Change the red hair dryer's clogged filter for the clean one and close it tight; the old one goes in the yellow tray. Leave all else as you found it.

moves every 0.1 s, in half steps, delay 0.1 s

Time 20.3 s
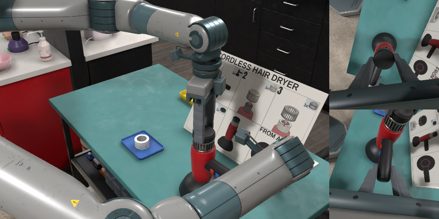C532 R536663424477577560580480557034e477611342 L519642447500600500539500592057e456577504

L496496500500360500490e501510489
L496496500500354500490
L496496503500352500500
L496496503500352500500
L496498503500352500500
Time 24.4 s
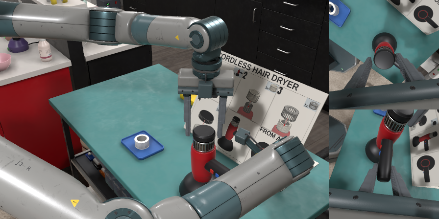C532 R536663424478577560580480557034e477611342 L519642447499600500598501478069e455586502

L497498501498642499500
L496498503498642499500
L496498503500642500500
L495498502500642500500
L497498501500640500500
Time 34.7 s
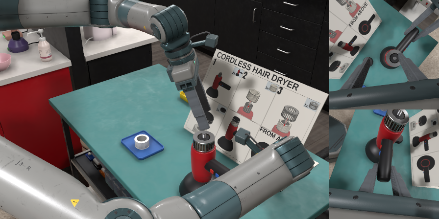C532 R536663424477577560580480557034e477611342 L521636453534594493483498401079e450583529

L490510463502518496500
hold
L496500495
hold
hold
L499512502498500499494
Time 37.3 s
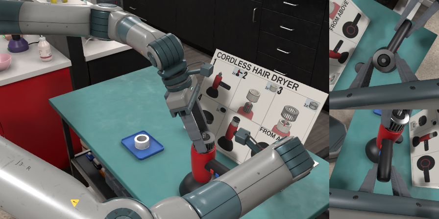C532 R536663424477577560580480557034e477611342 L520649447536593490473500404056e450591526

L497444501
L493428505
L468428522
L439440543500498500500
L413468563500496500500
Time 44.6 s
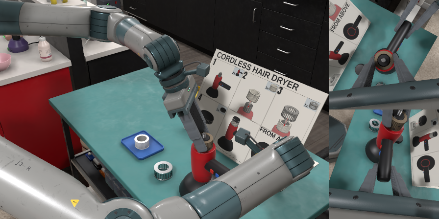C532 R536663424477577560580480557034e477611342 L520649447539591489473500404048e450593527

L496498503500500500500
hold
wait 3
L499484502
L499470502
L497444501
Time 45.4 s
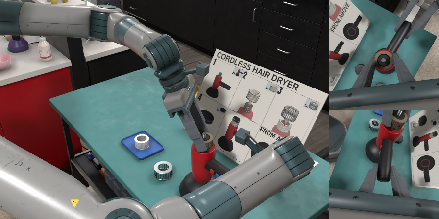C532 R536663424477577560580480557034e477611342 L520649447539591489473500404048e450593527

L496428507
L493428544500494500500
L488440588500486500500
L482462624500482500500
L479482640500480500500
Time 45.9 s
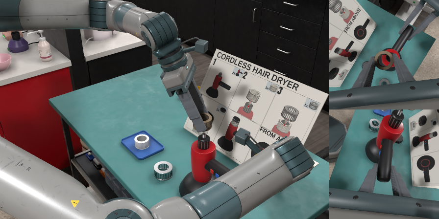C532 R536663424477577560580480556034e477611342 L519636455540591490477500403048e449586532

L476498645500480500500
L474508644500480500500
L474516644502480501500e443508596
L471524645501480503500e436510595
L472532644501480503500e436512588
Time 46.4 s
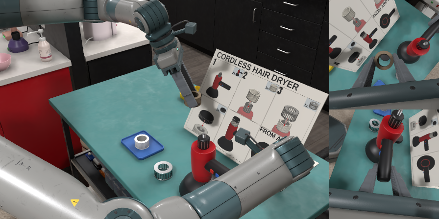C532 R536663424477577560580480557034e477612342 L515637484541591496491500400048e439586553

L471538641500480500500
L472542639500478500500
L475546638500478500500
L480548638500478500500
L482550637500480500500
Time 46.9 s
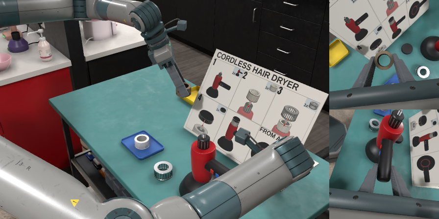C532 R536663424477577560580480557034e477612342 L510645512541591502505499400048e424590570

L488552638502480501500
L493552639502480501500
L503552637501478498500e450516535
L510552636501478498500
L519550636501480498500
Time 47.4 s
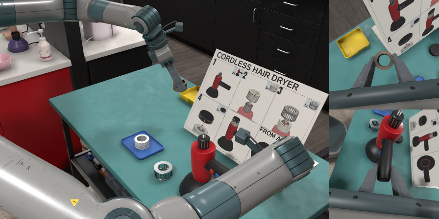C532 R536663424477577560580480557034e477612342 L508656540540591508520500402048e411594581

L529550635501480498500
L541550630501480498500
L550554623501480498500
L560562610501482498500
L565570595503482499500
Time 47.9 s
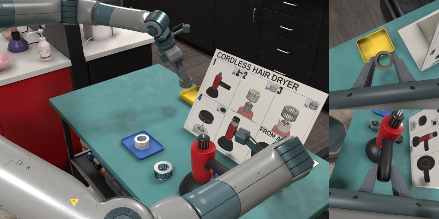C532 R536663425477577560580480557034e477612342 L516668567538592513533499406048e408598582

L561572568503484499500
L553564541503486499500
L534542518
hold
L505506498
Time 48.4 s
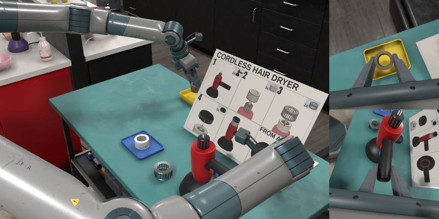C532 R536663425477577560580480557034e477612342 L527680578536592517542500409048e417603573

hold
hold
L498498499
L499506497
L503520495
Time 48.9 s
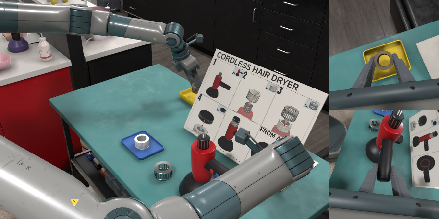C532 R536663425477577560580480557034e477612342 L527681578537591517542500409048e418604572

L504534493
L503540495
L502538496
L498528499
L498518499
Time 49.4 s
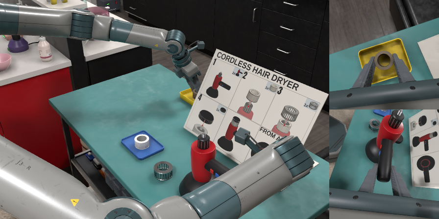C532 R536663425477577560580480557034e477612342 L528688577537591517542500409048e420607569

hold
L498502499
hold
hold
L496498498498500499513
hold
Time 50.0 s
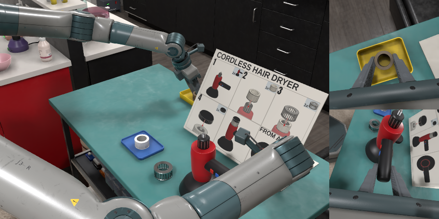C532 R536663425477577560580480557034e477612342 L528690577537591517542500409048e420608568

hold
L497498501
L497494501
L497480501
L495460497500502500512
L475430487500506500500
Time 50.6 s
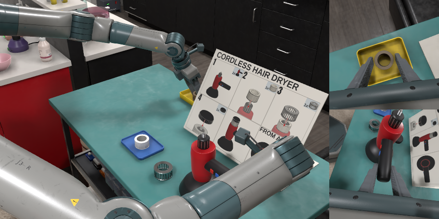C532 R536663425477577560580480557034e477612342 L528689577537591517542500409061e419608569

L453412473501510503500
L429422447499514502500
L415446421499516502500e445474553
L406472403498516504500
L407484393498516504500
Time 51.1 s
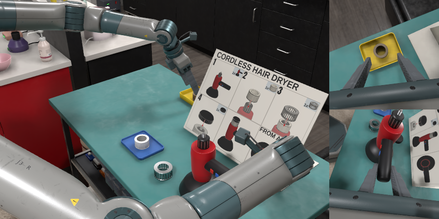C532 R536663425477577560580480557034e477612342 L519676570538591515536500407073e411602579

L410490387498516504500
L413492382498516504500
L416494379498518504500
L420494377498518504500
L423496376498518504500
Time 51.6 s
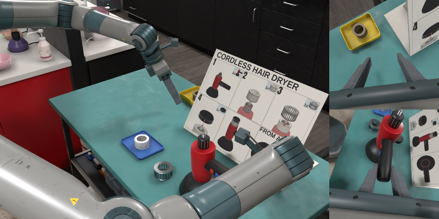C532 R536663425478577560580480556034e477611342 L502673548538592510525500403073e403602584

L424498374498516504500e515510488
L423504376498516504500
L422510378498516504500
L423518380498516504500
L424524386498514504500
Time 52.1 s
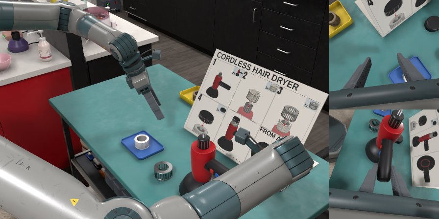C532 R536663425477577560580480557034e477612342 L487673522537593505514500401073e405605582

L434524402498512504500
L446522422499510502500
L465514450
hold
hold
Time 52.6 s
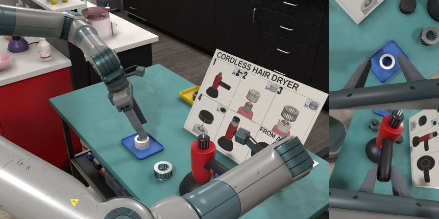C532 R536663425477577560580480557034e477612342 L476678504536593502506500400073e409612576

hold
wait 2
L497498501
L497510501500500500492
L496532503e497510496
L498554504
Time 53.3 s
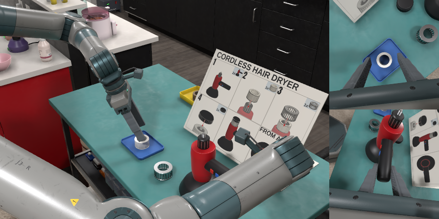C532 R536663425477577560580480557034e477612342 L475678502536593501505499400069e409613576

L498564504
L497554501500500500500
L497534501
L498514499
hold
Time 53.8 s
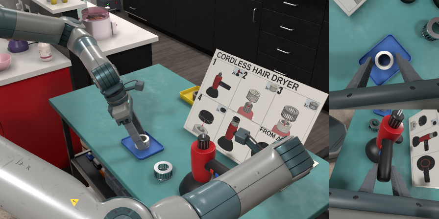C532 R536663425477577560580480557034e477612342 L475689503536593502505500400065e408617575

L498500499500500500460
L498498499500500500460
L497498501500500500460
L497498501500500500490
L497498501500500500490
L497498501500500500490
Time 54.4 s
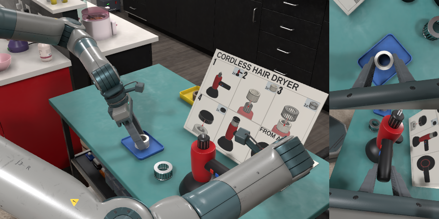C532 R536663425477577560580480557034e477612342 L475690503536593502505500400047e408618574

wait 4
L500486500
L501470498
L505436491500504500500
L513406480500508500500
L528390460500512500500e553440485
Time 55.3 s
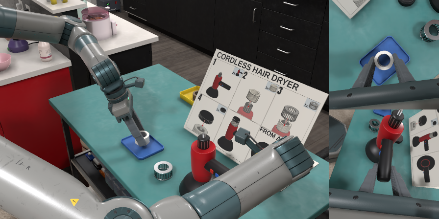C532 R536663425477577560580480557034e477612342 L475684502536593501504500400047e408616575

L540388444500514500500e569440468
L550392431500514500500e578440455
L554394427500514500500e580440447
L556394428500512500500
L557396426500514500500
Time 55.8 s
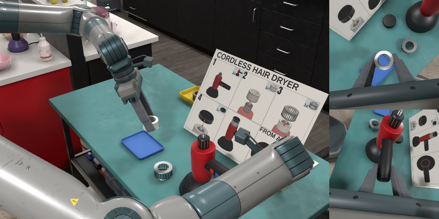C532 R536663425477577560580480557034e477612342 L485662490536593498495500400047e421604569

L557396426500514500500
L559400422500514500500
L561408417498514499500
L567418411498514499500
L573434403498514499500
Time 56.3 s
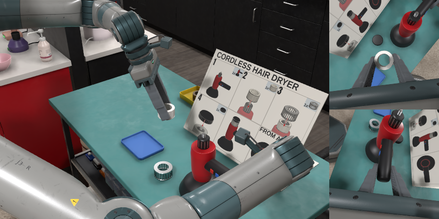C532 R536663425477577560580480557034e477612342 L497642475535594495485500401047e436592556

L578450399501514498500
L580472395501514498500
L579488397499514497500
L570504410499512497500
L555514429499510497500
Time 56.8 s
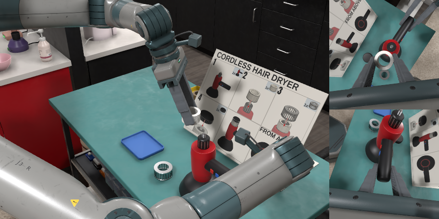C532 R536663424477577560580480556034e477612342 L514635454533594491476500403047e448585535

L534520457
L515522481
L503520495
L499516502
hold
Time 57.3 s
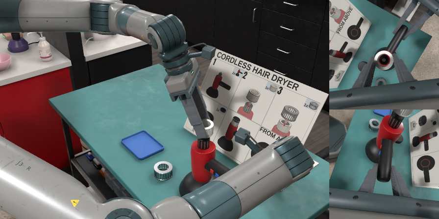C532 R536663424478577560580480556034e477612342 L520639447534593490472500404047e451586525

hold
L497500501
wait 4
L499502502
L498506504
L498510504
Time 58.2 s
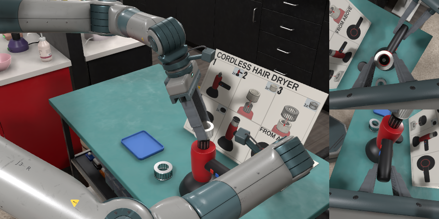C532 R536663424478577560580480556034e477612342 L520640447534593490472500404047e451587525

L496510503
L497512501
L497512501
L497514501
L497514501
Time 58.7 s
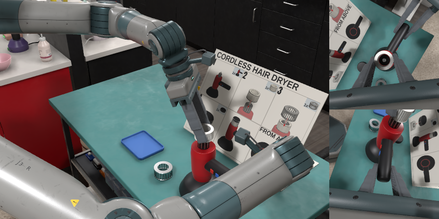C532 R536663424478577560580480556034e477612342 L520643447534593490472500404047e451589525

L497514501
L497514501
L496512503
L496512503
L496512503
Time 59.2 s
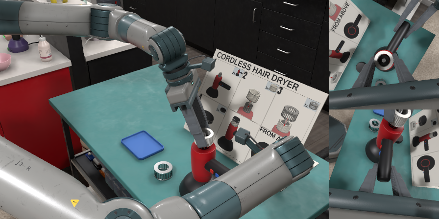C532 R536663424478577560580480556034e477612342 L520646447534593490472500404047e451591525

L497514501
L497514501
L497512501
hold
hold
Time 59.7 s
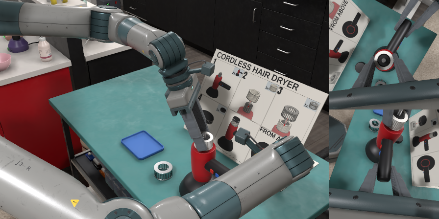C532 R536663424478577560580480556034e477612342 L520649447534593490472500404047e450592525

hold
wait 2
L497498501500500500519
hold
hold
L497498501
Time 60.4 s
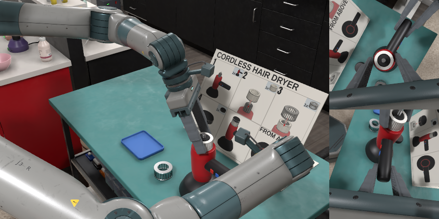C532 R536663424478577560580480556034e477612342 L520650447534593490472500404066e450593525

L497494501
L497482501
L497464501
L497440501
L487426507500500500515
L465428524500498500500
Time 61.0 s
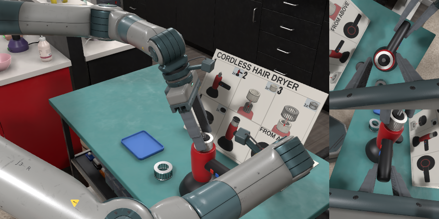C532 R536663424478577560580480556034e477612342 L520645447534593490472500404066e451590525

L437448544500496500500
L416472562
L405502570500496500500
L402532571500496500500
L410558564500496500500
